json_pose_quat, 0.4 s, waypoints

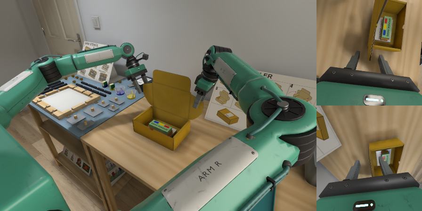R 726 -142 183, -1 25 -97, -100 -1 1, 54. L 723 166 163, -3 -48 -87, -100 2 2, 54. Base. Camera 118 -372 562, 68 50 -53, 58 -81 -2
{"right": {"position": [0.726, -0.142, 0.183], "rotation": [0.083, -0.703, 0.700, 0.092], "gripper": 0.054}, "left": {"position": [0.723, 0.166, 0.163], "rotation": [0.186, 0.680, -0.689, 0.168], "gripper": 0.054}, "base": [0.000, 0.000, 0.000]}

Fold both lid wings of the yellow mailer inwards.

{"right": {"gripper": 0.000}, "left": {"gripper": 0.000}}
